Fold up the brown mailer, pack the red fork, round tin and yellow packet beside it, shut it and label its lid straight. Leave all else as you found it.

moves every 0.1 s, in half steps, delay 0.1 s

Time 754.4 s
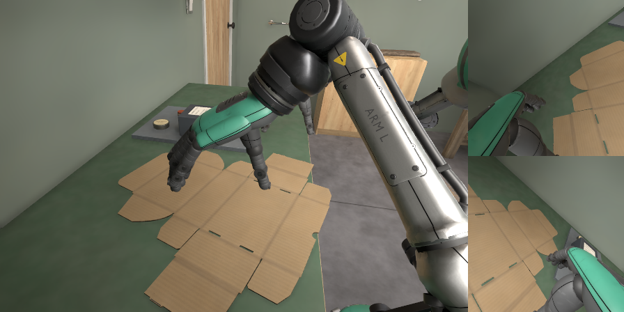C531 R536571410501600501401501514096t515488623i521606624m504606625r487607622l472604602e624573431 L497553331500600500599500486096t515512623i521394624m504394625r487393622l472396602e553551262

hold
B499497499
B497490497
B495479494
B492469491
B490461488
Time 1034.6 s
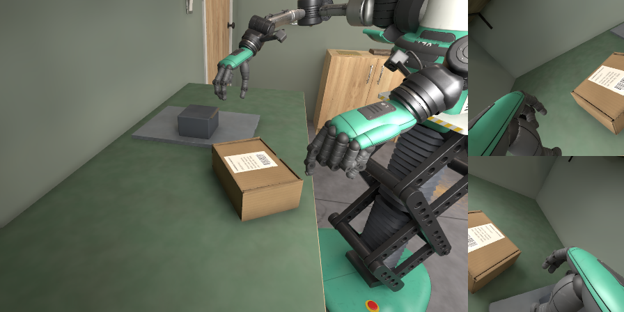C531 R500561449494599484421486440060t515509625i524584626m506584625r490540566l479539560e573508538 L542559346485599506598514512040t515491624i515416625m506456574r490460566l478461559e647506302

hold
hold
hold
hold
hold
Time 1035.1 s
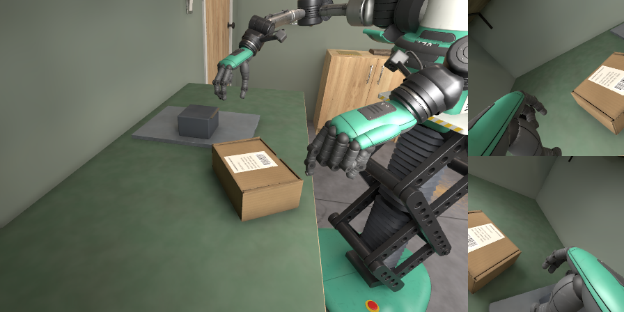C531 R500561449494599484421486440060t515509625i524584626m506584625r490540566l479539560e573508538 L542559346485599506598514512040t515491624i515416625m506456574r490460566l478461559e647506302

hold
hold
hold
hold
hold
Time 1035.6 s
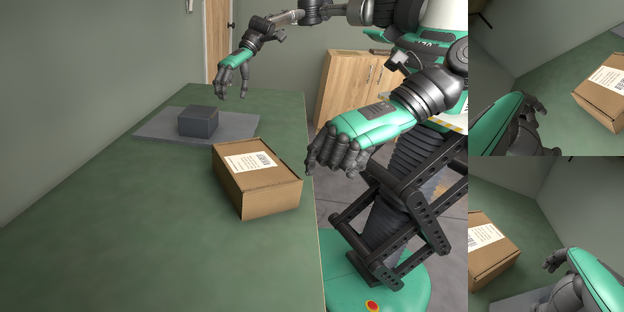C531 R500561449494599484421486440060t515509625i524584626m506584625r490540566l479539560e573508538 L542559346485599506598514512040t515491624i515416625m506456574r490460566l478461559e647506302

done
